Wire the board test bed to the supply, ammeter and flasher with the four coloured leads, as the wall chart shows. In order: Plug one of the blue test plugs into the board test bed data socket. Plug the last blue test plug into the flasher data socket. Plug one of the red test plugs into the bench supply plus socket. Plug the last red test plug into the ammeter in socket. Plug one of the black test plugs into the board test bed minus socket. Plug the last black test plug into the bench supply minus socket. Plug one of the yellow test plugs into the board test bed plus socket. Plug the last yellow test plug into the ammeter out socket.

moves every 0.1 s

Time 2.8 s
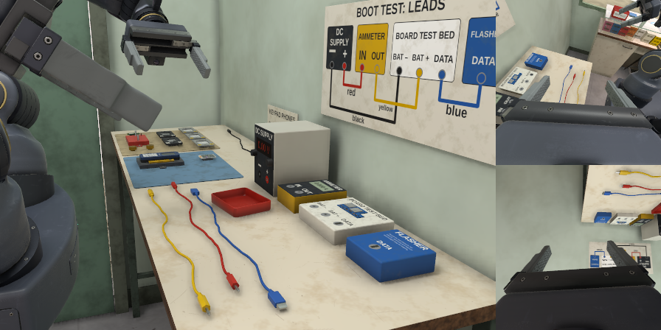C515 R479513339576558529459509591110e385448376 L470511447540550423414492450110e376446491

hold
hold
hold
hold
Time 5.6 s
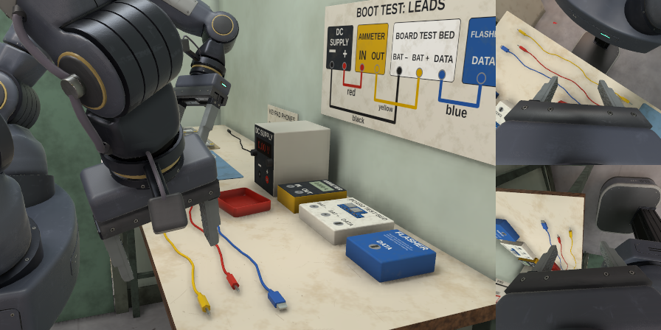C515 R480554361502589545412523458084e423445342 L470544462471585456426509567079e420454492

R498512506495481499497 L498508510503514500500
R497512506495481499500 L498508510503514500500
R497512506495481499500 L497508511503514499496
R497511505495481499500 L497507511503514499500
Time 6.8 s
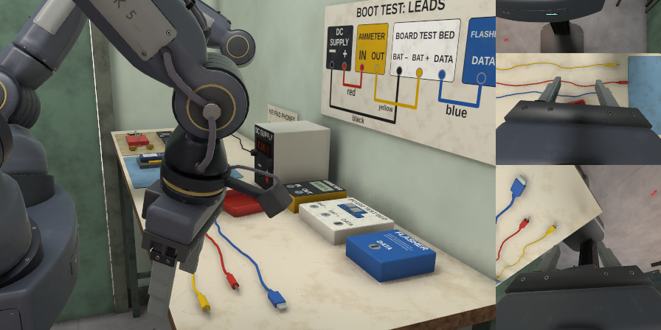C515 R480567366478596515477510403073e444450340 L469554476454588489477500597067e430459490

R500507503495481500497 L498505509501513500500
R501506503495480499500 L498505510502513500500
R501506503496480499500 L498504510502513501496
R502505503496481500500 L498504509501513501500
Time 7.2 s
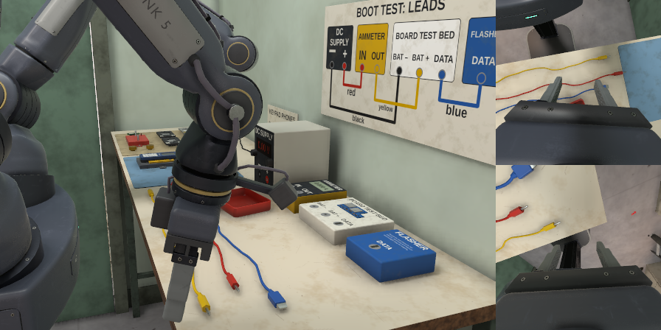C515 R480570367476597502505503400070e450452342 L469556480451587500496498600063e432461490

R502505503495480500496 L499505508501513501500
R503504503495480500500 L499505509501512501500
R503504502496481500500 L499504509501512501497
R504504503496481500500 L498503508501512501500
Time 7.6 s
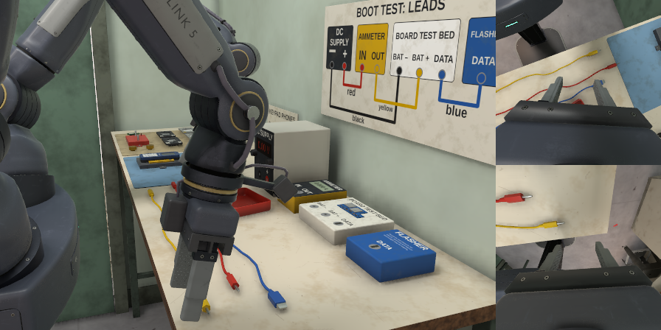C515 R482572368477597489533497406066e456454345 L469558483451587510515497599060e434462489

R504503503495481500497e513506505 L499503507501512501500
R504503503495480500500e513506506 L499504508501513501500
R504503503495481500500 L499504508502512502496
R505502504495481500500 L499503507502512502500
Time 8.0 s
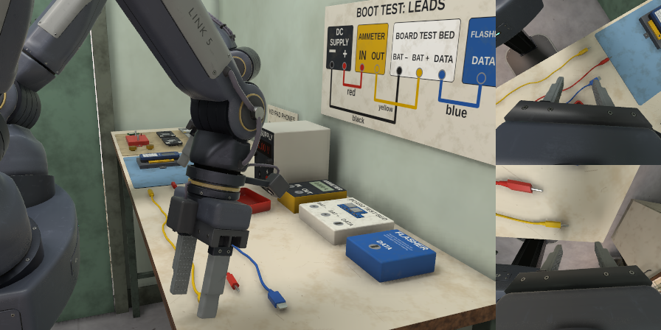C515 R484574370482595476559491420063e462456348 L469560486451585520532496595056e435463488

R506501504495480500496 L499503507501512501500
R506501504495480501500 L499503506501512501500
R506501504494481501500 L499503506501512502496
R507500505494481501500 L500503506501511502500
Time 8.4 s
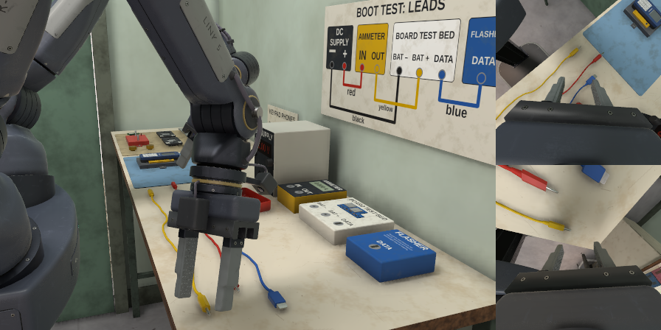C515 R487574372489593464579486440059e466458352 L469561489454584530548496587052e436463487

R508499505494481501497 L500502505501511501500
R507499505494481501500 L500502505501511501500
R507499506494481500500 L500502505501511502496
R508498507494481501500 L500503504501511502500
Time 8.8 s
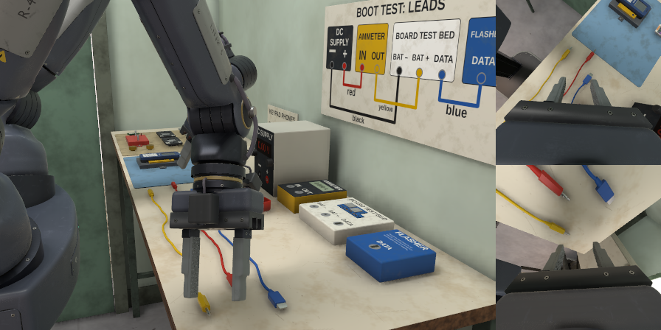C515 R491574374500589454593483466056e470459358 L469562491457582538562496579048e437463487

R509498508494481501497 L500503504501511502500
R509497508493481501500 L500502504501511502500
R508497508493481501500 L500502504501511502497
R508496509492482501500 L500502503502511501500
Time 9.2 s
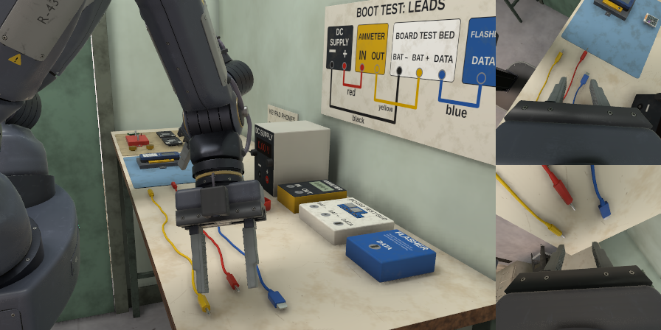C515 R495573377511584447598483495053e472461363 L470564493462580546574497567045e438463486

R508496510492482501496 L500502502502511501500
R508496510492482501500 L500502502501510502500
R509495510492482501500 L500502502501510502496
R509495511492482501500 L500502502501510502500
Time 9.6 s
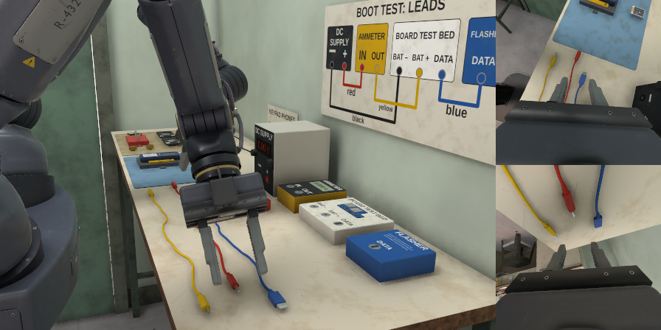C515 R499571382524578442597486522049e474462370 L470565494467578553583498555041e438463484

R509496512491482501497 L501503502502510502500
R509496513491482501500 L501504502502510502500
R509496512491482501500 L500504502502510502496
R509496512490482501500e505507514 L500505502501510501500
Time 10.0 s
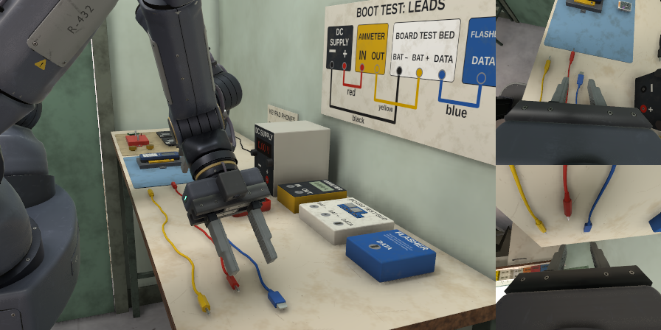C515 R503570387539571441587493548046e475464377 L471566495473576559591499543037e439464483

R509498512490483501495 L500506502501509501496
R509501510492486500500 L500509503501508502500
R507504507494489500500 L499510503502506502500
R503503503496494500500 L499507502
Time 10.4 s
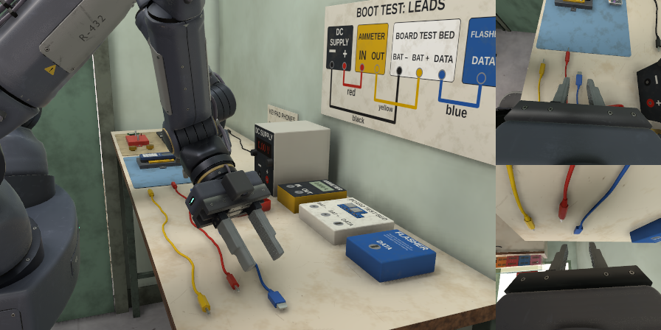C515 R507571391549565442577500564041e477467382 L471570496477574563594501533033e441465482

L499502500500501500500
L499499500
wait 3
L499499500
hold
hold
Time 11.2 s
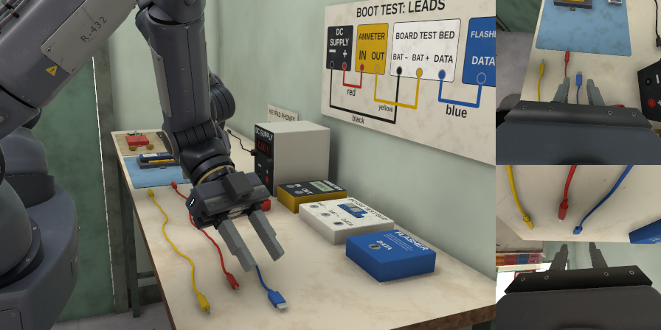C515 R507571391550564441576500565041e478467383 L471570496478574563595501533033e441465482

R504507494 L498508506
R509515489 L497517512
R509518488 L496520512500499500500
R506516492 L497517508
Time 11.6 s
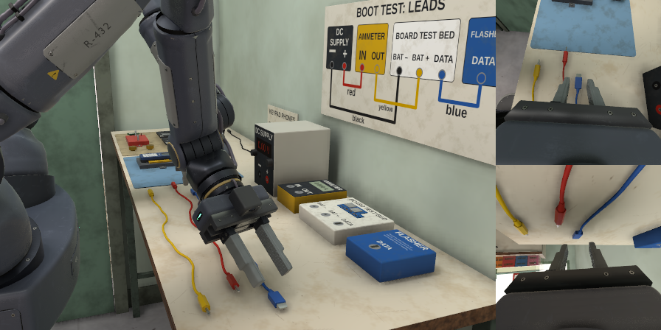C515 R510576388550564441576500565041e481470383 L470576500477574563594501533033e444468483

R503515496 L498515504
R501514497 L499514502
R500508499 L499509501
hold
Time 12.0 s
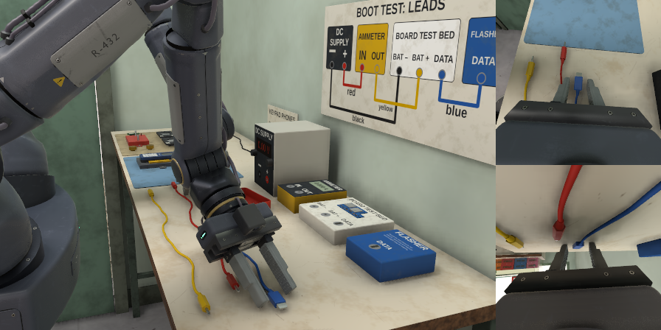C515 R511582386550564441576500565041e483474385 L470582501477574563594501533033e447471484

R500500500
L499501500500500500467
hold
hold
hold
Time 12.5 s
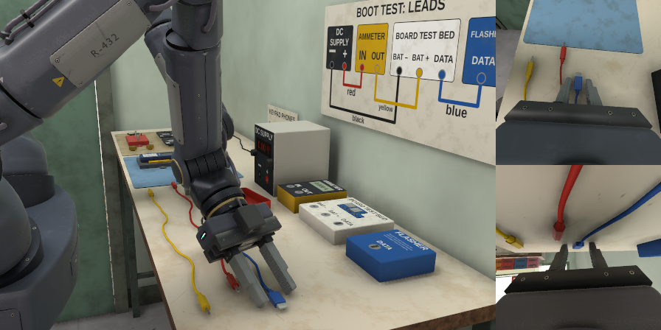C515 R511582386550564441576500565041e484474385 L470582501478574563594500533020e447472483

hold
hold
R499500500500500500460
hold
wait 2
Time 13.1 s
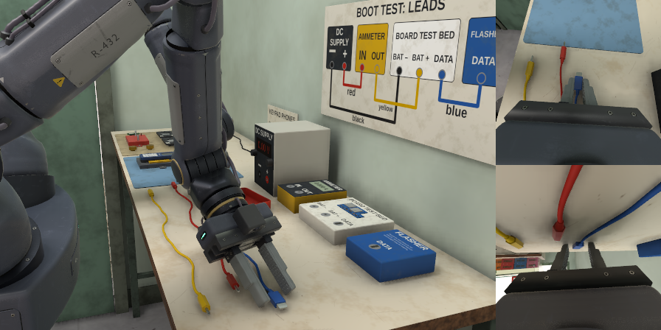C515 R511582387550564441576500565030e483474385 L470582501478574563594500533015e447472483

hold
hold
hold
hold
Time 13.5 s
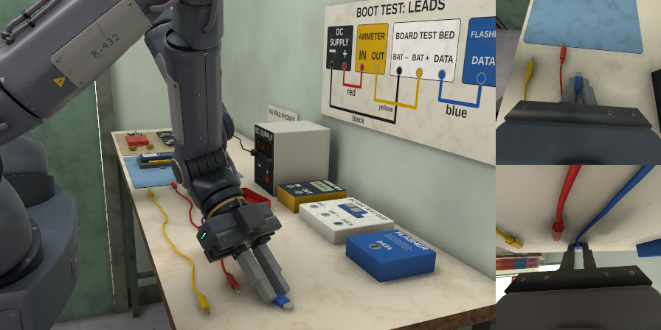C515 R511582387550564441576500565015e483474385 L470582501478574563594500533015e447471483

R502490500501501501500 L501485496499500500500
R505480501503501502500 L505470490497500499500
R508477504508502504500 L512465482491500496500
R510481507513503507500 L517472475486500495500
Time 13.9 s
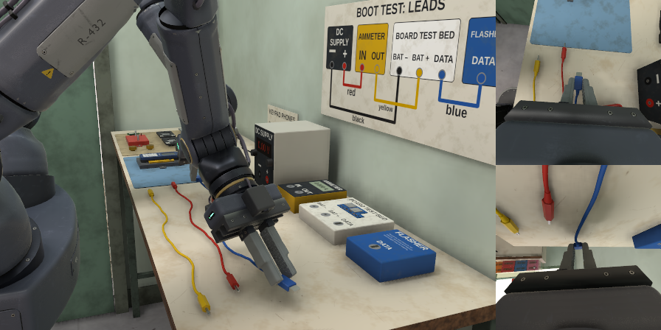C515 R514575388545570445578498563015e480469379 L474571496480580556594500533015e440465484

R513485508516503509500 L520480472483500494500
R513487509518503510500 L520485470482499494500
R513489509518503509500 L521488469481499493500
R514490510517503509500 L523489468481500493500
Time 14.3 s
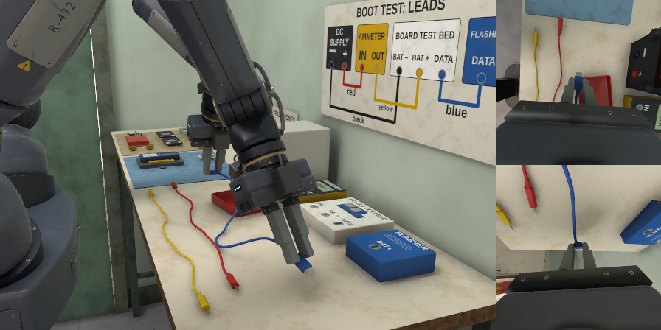C515 R520570391532587464581494558015e475463364 L483565483488594533594500534015e434462489

R514491510516503509500 L523491467482500493500
R514491510517503509500 L524492466482500493500
R515491510517503509500 L524492465482500494500
R515492510517503509500e507511478 L525493465482500494500
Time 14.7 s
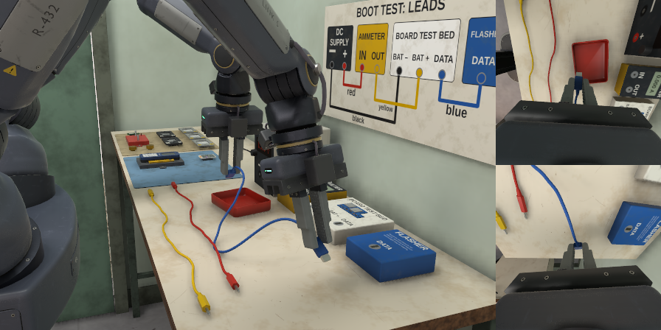C515 R526566396519597485585492553015e475464355 L493561468496600508594501534015e434463492

R515492511517503510500 L526494466482500493500
R516492511517504510500 L528494465481500493500
R516493512517504509500 L529495466481500493500e512517513
R515494511516503509500 L529496468482500493500e513520513
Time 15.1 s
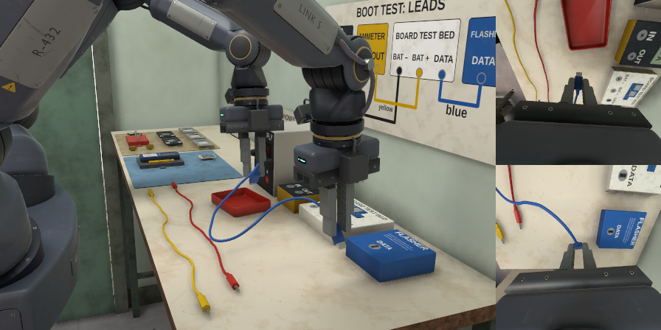C515 R533563400505599509588492546015e478470347 L505559454506598481594501533015e437468496

R516493511517503509500 L530496470482499493500
R516494511517503509500 L530496472482499493500
R515495511517503510500 L531497475481500493500
R515496512517503510500 L532498478481500493500
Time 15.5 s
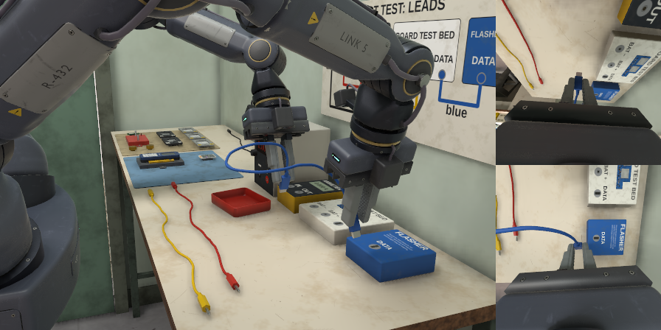C515 R540561405491594533591494540015e484479342 L519558442515589456594501534015e443477500

R515496511517504509500 L532499484482500493500
R514497510517504509500 L532501488482500493500
R515501511516503509500 L535505493482500494500
R515505511515503509500 L536510497483500494500
